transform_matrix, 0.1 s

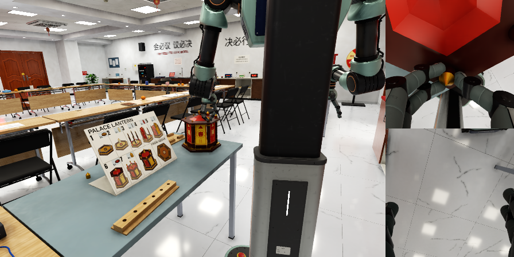R 453 -320 969, 0 0 -100, 0 100 0, 126, tips 0 -75 146, 12 74 147, -12 74 147. L 411 314 955, -4 3 -100, 50 -86 -5, 8, tips 0 12 144, 12 -13 146, -12 -12 146. Base. Camera -810 184 1249, 94 18 -28, 17 -98 -3
right matrix: -1.000 0.000 -0.002 0.453 0.000 1.000 0.001 -0.320 0.002 0.001 -1.000 0.969; gripper: 0.126; thumb: 0.000 -0.075 0.146; index: 0.012 0.074 0.147; middle: -0.012 0.074 0.147
left matrix: 0.865 0.499 -0.043 0.411 0.501 -0.865 0.032 0.314 -0.021 -0.049 -0.999 0.955; gripper: 0.008; thumb: 0.000 0.012 0.144; index: 0.012 -0.013 0.146; middle: -0.012 -0.012 0.146
base: 0.000 0.000 0.000

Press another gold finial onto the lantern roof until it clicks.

left matrix: 0.861 0.506 -0.051 0.409 0.508 -0.861 0.028 0.314 -0.030 -0.050 -0.998 0.942; gripper: 0.000; thumb: 0.000 -0.023 0.119; index: 0.012 0.019 0.128; middle: -0.012 0.018 0.129
